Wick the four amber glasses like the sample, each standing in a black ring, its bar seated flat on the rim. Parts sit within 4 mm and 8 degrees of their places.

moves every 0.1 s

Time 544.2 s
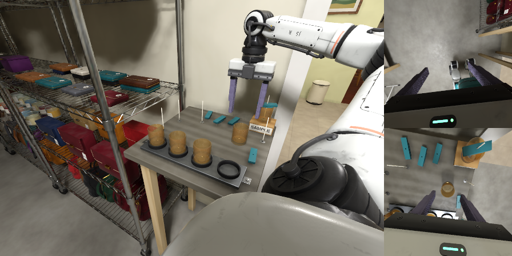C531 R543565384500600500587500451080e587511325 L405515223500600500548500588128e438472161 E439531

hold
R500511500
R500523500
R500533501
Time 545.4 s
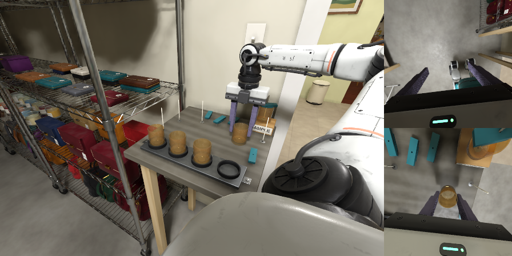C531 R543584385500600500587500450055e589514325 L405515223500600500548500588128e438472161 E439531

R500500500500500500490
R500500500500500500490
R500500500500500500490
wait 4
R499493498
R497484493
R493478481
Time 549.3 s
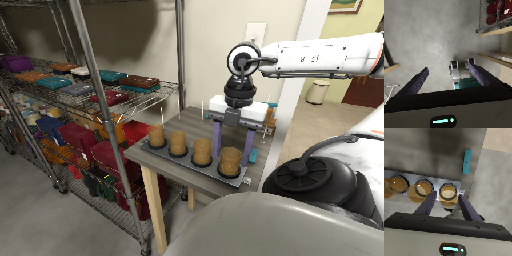C531 R526579343500600500588500452070e594508313 L405515223500600500548500588128e438472161 E439531

R503470502
R506460505500498500460
R513459513500495500460
R522464521500494500460
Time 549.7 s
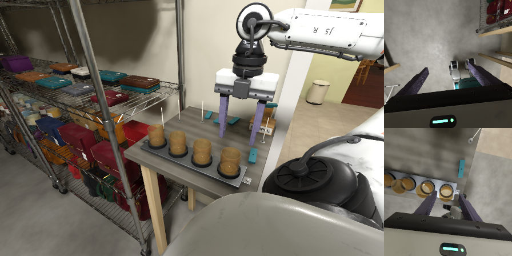C531 R530562347500600501590500456069e595507311 L405515223500600500548500588128e438472161 E439531

R529476529500494500500
R534489534500494500466
R536499536500493499500
R537505537500493499500
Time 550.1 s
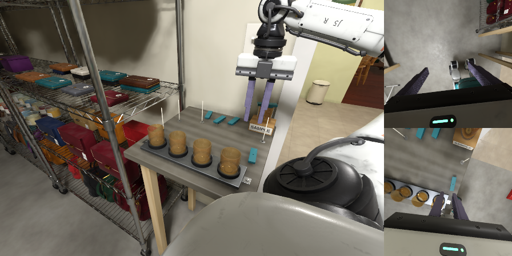C531 R545558362499600500594501465026e597510311 L405515223500600500548500588128e438472161 E439531

R537507537501494499500
R537507537501494499500e497498504
R535507535501494499500e494491504
R532506532501496499500
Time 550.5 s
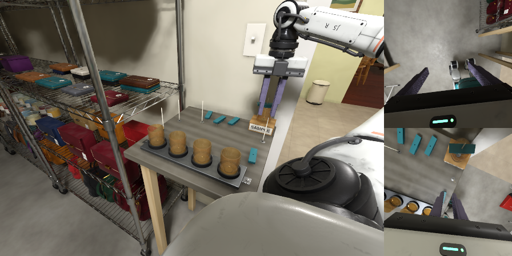C531 R560561377499600499596501473026e596510313 L405515223500600500548500588128e438472161 E439531

R524505524501498499500
R515504516
R508502509
hold
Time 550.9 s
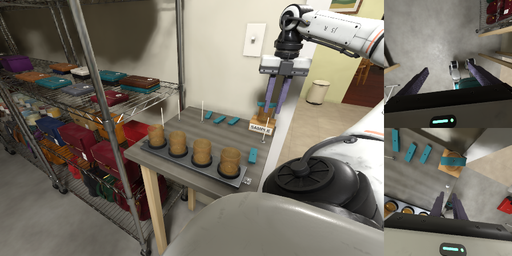C531 R566562383499600500597501475026e594511316 L405515223500600500548500588128e438472161 E439531

R501500502
hold
R500500500
hold
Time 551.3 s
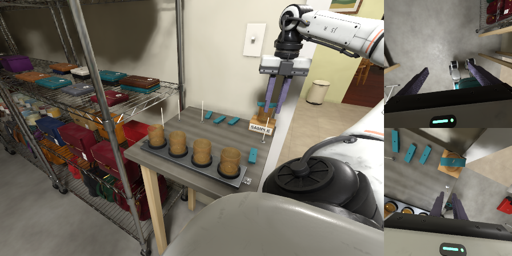C531 R566562384500600500597500475026e594511316 L405515223500600500548500588128e438472161 E439531

R500501500
R499507501
R499514502500499500500
R499520502
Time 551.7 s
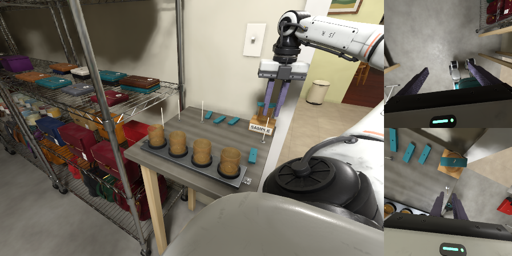C531 R566566384500600500597500475026e595512316 L405515223500600500548500588128e438472161 E439531

R499523501
R499520500
R500514500
R500507500
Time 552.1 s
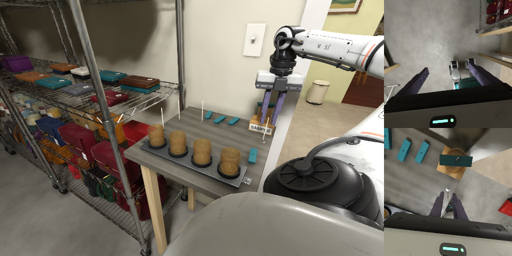C531 R566574384500600500597500475026e596514316 L405515223500600500548500588128e438472161 E439531

hold
R500500500
R500500500500500500474
hold
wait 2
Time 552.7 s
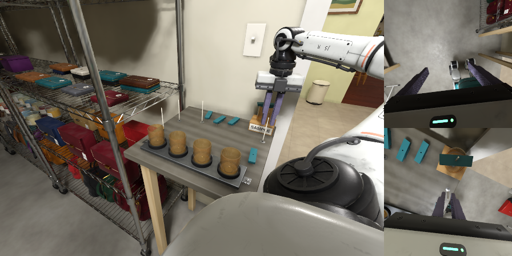C531 R566574384500600500597500475007e596514315 L405515223500600500548500588128e438472161 E439531

hold
hold
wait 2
R498492499
R495483495
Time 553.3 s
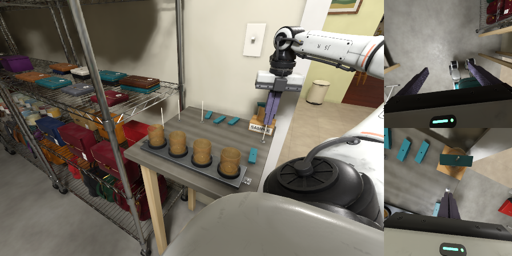C531 R565573384500600500597500475001e595514315 L405515223500600500548500588128e438472161 E439531

R487475486
R477471476
R470472469
R467476466499500500500
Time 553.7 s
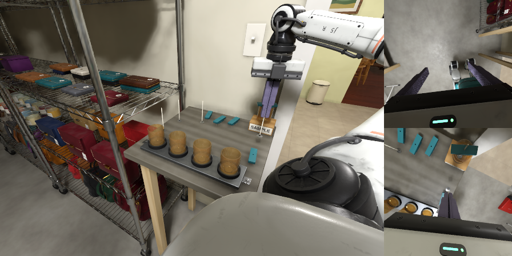C531 R556561375500600501597500475001e596509312 L405515223500600500548500588128e438472161 E439531

R465480464
R464482463
R463482463
R463483463
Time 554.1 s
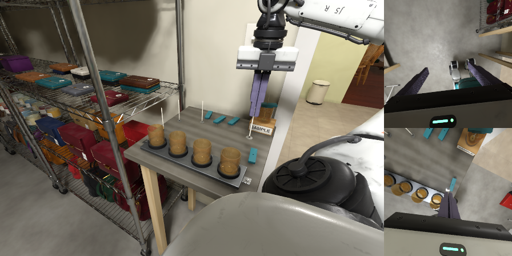C531 R541552359501600501597499475001e594505310 L405515223500600500548500588128e438472161 E439531

R464487464
R467492466
R476500476e494492501
R487506487e497496500
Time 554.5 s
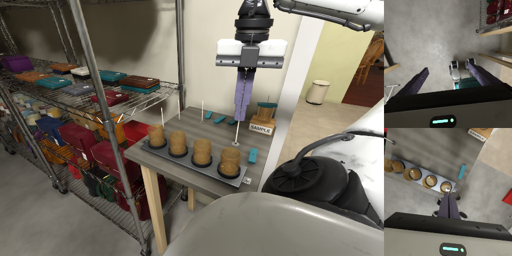C531 R528548345501600501597499476001e591500310 L405515223500600500548500588128e438472161 E439531

R494506494
R497504498
hold
hold
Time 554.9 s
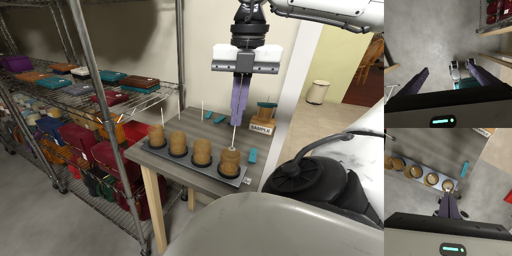C531 R526551343500600500597500475001e591500311 L405515223500600500548500588128e438472161 E439531

R500500500
hold
hold
R500510499
R499521498
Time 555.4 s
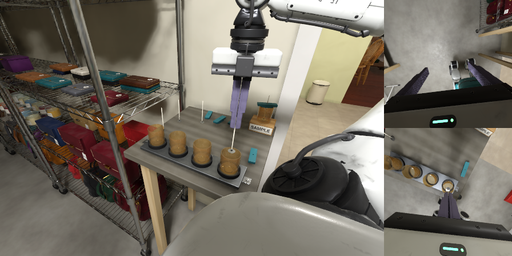C531 R526552343500600500597500475001e592501311 L405515223500600500548500588128e438472161 E439531

R499532499
R500538500
R500531499
R500519499
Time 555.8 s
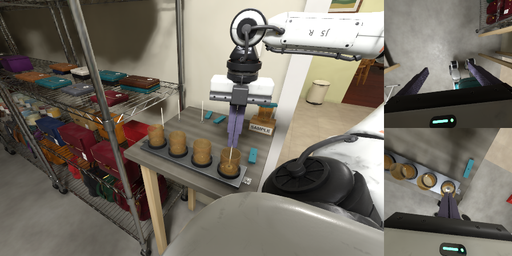C531 R526568342500600500597500475001e594505312 L405515223500600500548500588128e438472161 E439531

R500510500e500499498
hold
R500501500
R500501500500500500519
hold
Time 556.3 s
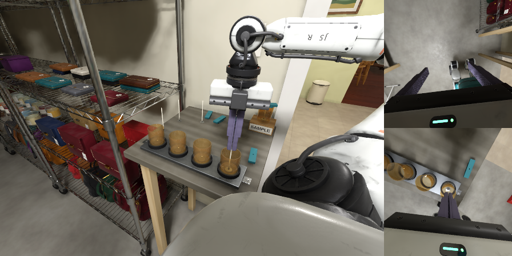C531 R526569343500600500597500475001e594505311 L405515223500600500548500588128e438472161 E439531

hold
hold
hold
hold
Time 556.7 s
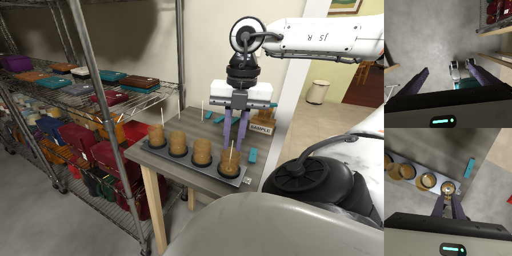C531 R526570343500600500597500475020e594505311 L405515223500600500548500588128e438472161 E439531

hold
hold
hold
hold
hold
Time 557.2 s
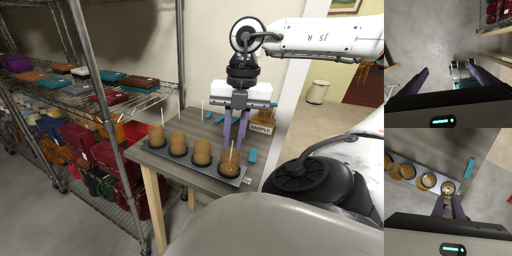C531 R526570343500600500597500475020e594505311 L405515223500600500548500588128e438472161 E439531

R500492500
R500481500
R499468504
R498460509501499500506
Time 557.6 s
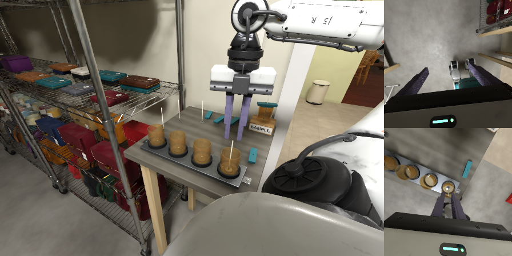C531 R525559344500600500597500476020e593504311 L405515223500600500548500588128e438472161 E439531

R496460521501497500500
R494466533502495500500e481488517
R491480544502495499500
R490493550503495499500e476490521
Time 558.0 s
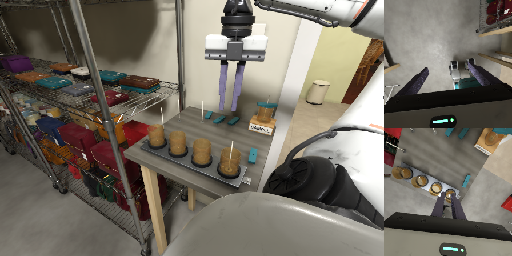C531 R522547359500600502598500482020e585499319 L405515223500600500548500588128e438472161 E439531

R490503553503495500500e476490518
R490507553504495500500e476495520
R490509554504495500500
R490509554504495500500
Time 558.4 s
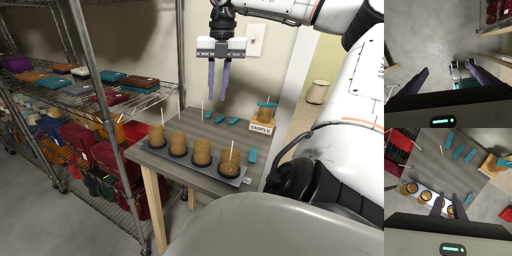C531 R518549379500600506599500489026e574497328 L405515223500600500548500588128e438472161 E439531

R490509554504495499500
R490509553504495499500
R490510553504495500500
R490512553504495500500
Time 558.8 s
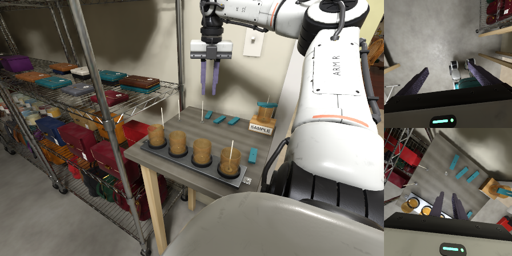C531 R513553405500599510600500497026e559499338 L405515223500600500548500588128e438472161 E439531

R490515550504496500500
R491517544503497500500
R495516531
R497514516502499500500
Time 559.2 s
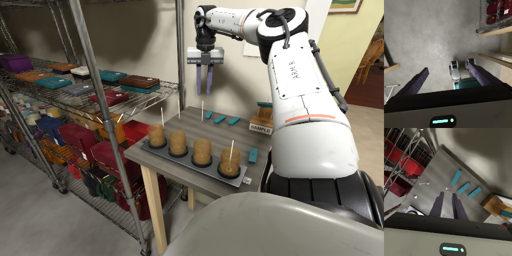C531 R510560421500599512600500501026e543504345 L405515223500600500548500588128e438472160 E439531

R499508507
R500504503
R500502502
hold
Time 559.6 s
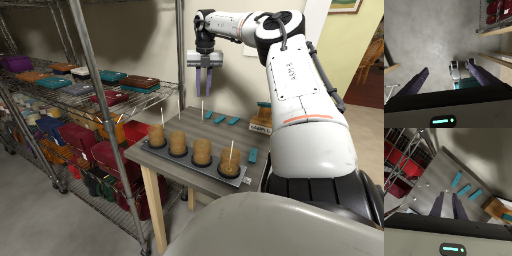C531 R509562422500599513600500501026e543505346 L405515223500600500548500588128e438472161 E439531

hold
R500507500
R500514501
R501520502
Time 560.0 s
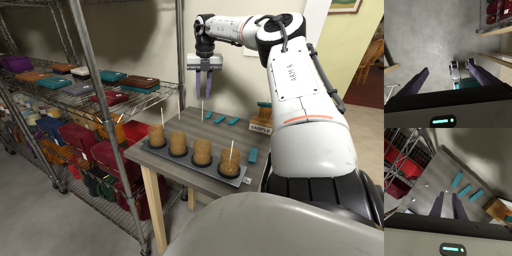C531 R509566422500599514600500501026e543506346 L405515223500600500548500588128e438472161 E439531

R500523501501500500487
R500520501
R500513501
R500506500
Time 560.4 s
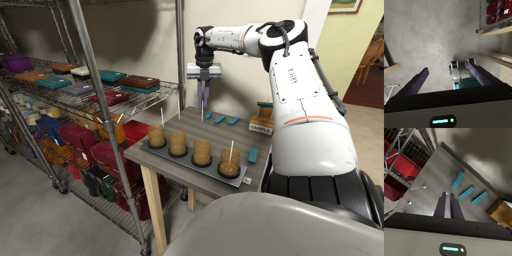C531 R509574423500599514600500501013e546508347 L405515223500600500548500588128e438472161 E439531

hold
R500500500
R500500500500500500487
hold
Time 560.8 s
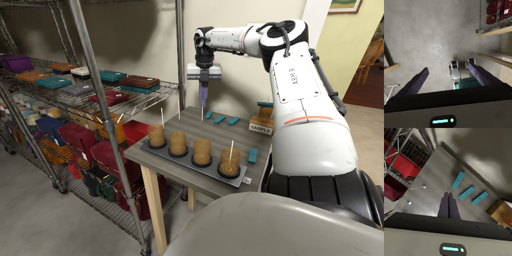C531 R509574423500599514600500501001e546508347 L405515223500600500548500588128e438472161 E439531

R500500500
hold
hold
R499493499
R498485495
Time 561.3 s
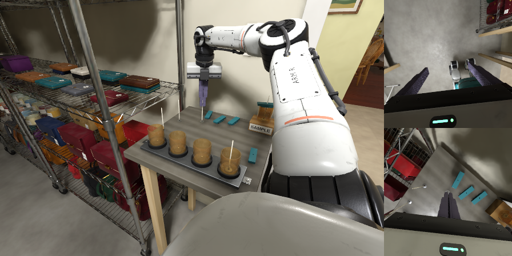C531 R509572422500599514600500501001e546508347 L405515223500600500548500588128e438472161 E439531

R494477485
R489473474
R486474465
R484478460
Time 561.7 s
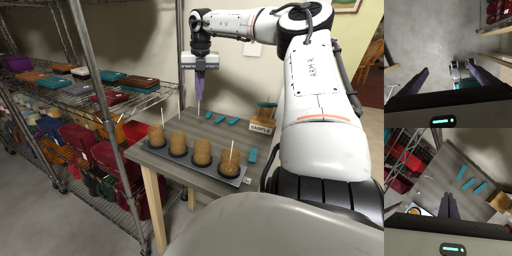C531 R505562412500599515600500501001e551502343 L405515223500600500548500588128e438472161 E439531

R483482458499501500500e514489489
R482483457
R482484456
R481484455
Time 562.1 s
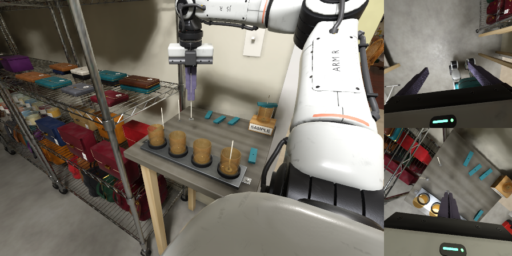C531 R496553391500599515600500500001e556496337 L405515223500600500548500588128e438472161 E439531

R481485455
R482487456
R482491458
R483495462
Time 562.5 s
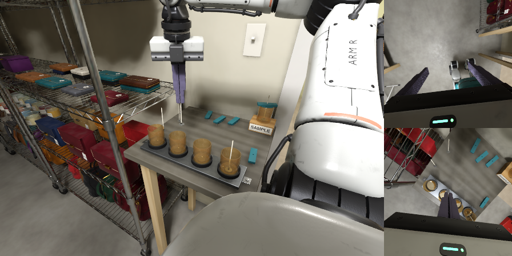C531 R489548371500599515600500500001e557490332 L405515223500600500548500588128e438472161 E439531

R489502474
R495507487
R498506495
R499504498
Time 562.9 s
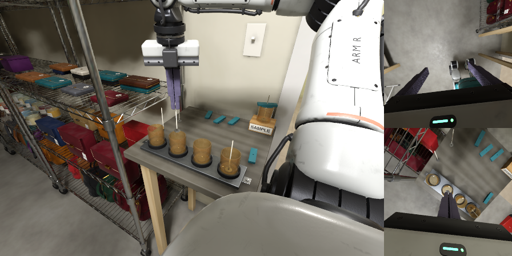C531 R486550366500599514600500500001e557489331 L405515223500600500548500588128e438472161 E439531

hold
R500501500
hold
hold
R500510499
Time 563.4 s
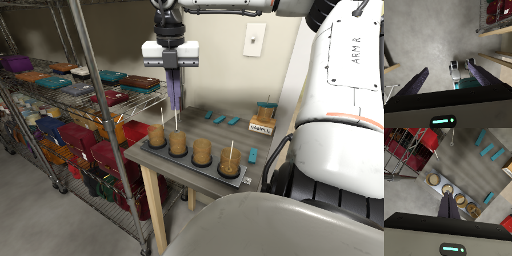C531 R486551366500599514600500500001e557489331 L405515223500600500548500588128e438472161 E439531

R501521499
R501533500
R500538500
R500532499
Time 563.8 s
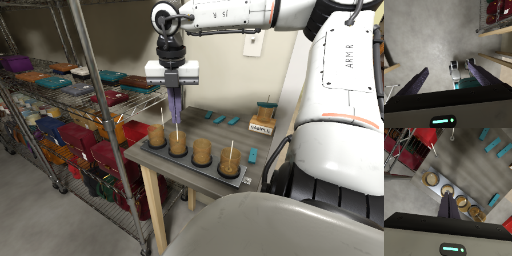C531 R486564365500599514600500500001e558493334 L405515223500600500548500588128e438472161 E439531

R500520499
R500510500e499500501
R500504500
hold
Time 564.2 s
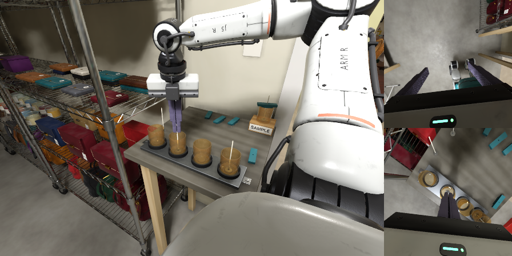C531 R487570365500599514600500500001e558494335 L405515224500600500548500588128e438472161 E439531

R500501500499500500519
hold
hold
hold
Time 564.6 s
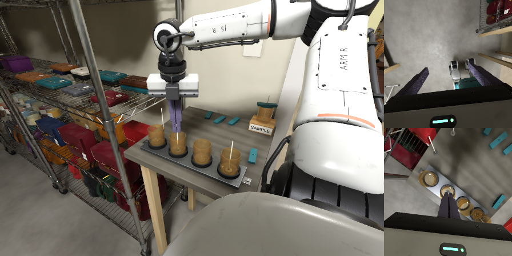C531 R487570365500599514600500500001e558495335 L405515223500600500548500588128e438472161 E439531

hold
hold
hold
hold
hold
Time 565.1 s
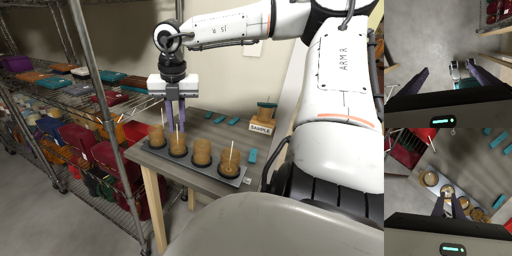C531 R487570365500599513600500500020e558495335 L405515223500600500548500588128e438472161 E439531

R500492500
R500482500501499500500
R499470503501496500500
R496462507502493500506
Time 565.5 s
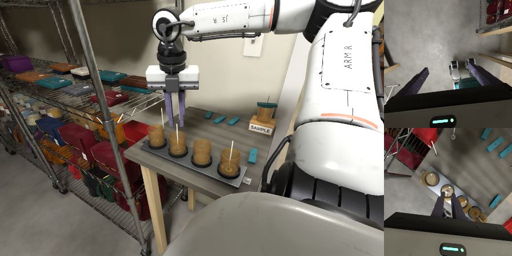C531 R486562366500599514600500503020e558493334 L405515223500600500548500588128e438472161 E439531

R491461518503489501500
R487468529504486501500
R483484538504484501500
R479499544505483501500
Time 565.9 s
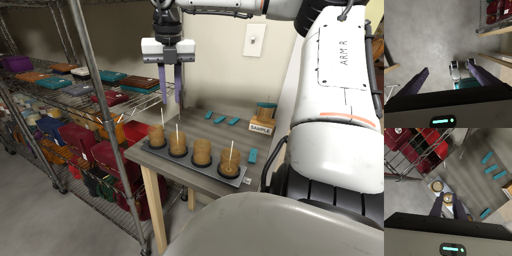C531 R481549377495598519597501523026e553491335 L405515224500600500548500588128e438472161 E439531

R479509546505484501500
R480515544505484501500
R481520541505486502500
R483522536504488502500
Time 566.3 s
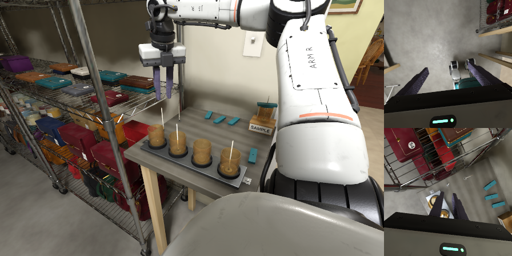C531 R472555396488597523589500546026e543496341 L405515223500600500548500588128e438472160 E439531

R489520524503493501500
R495515511
R498509504
R499505502
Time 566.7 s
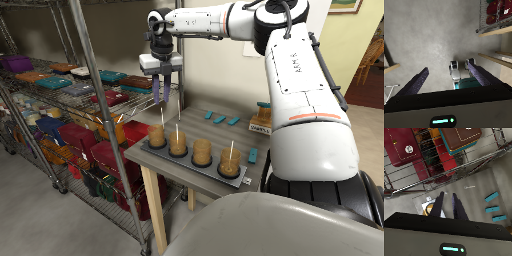C531 R468561403486596524586500551026e539499343 L405515223500600500548500588128e438472161 E439531

hold
hold
hold
R500507501
